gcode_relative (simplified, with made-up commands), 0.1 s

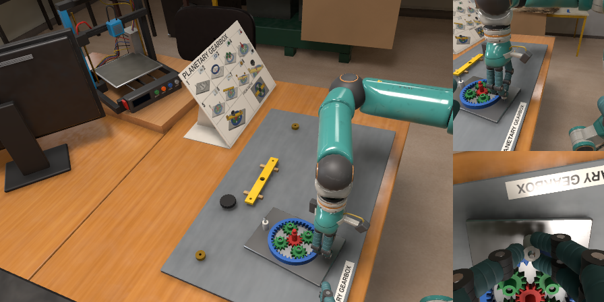R 437 -48 798, 1 2 -100, 37 93 3, 4, tips 0 -11 145, 12 10 146, -12 10 147. L 374 170 958, -4 -96 -26, -100 5 -5, 126, tips 0 75 145, 12 -74 147, -12 -74 147. Base. Camera 474 504 1575, 22 -73 -65, -97 -20 -12

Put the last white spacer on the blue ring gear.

T1 G91 G1 X0.0 Y0.0 Z-2.6 A0.0 B0.0 C0.0 S0.0
